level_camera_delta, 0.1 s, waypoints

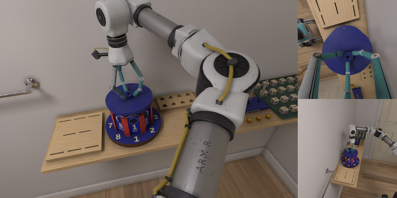R -107 417 540, 1 100 2, 56 -2 83, 30, tips 0 -20 198, 19 12 199, -18 13 199. Base. Camera 592, -4 64 77, 100 7 0

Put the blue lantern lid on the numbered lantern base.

R500505499500500500486t500524492i466481484m535481484 B500500500
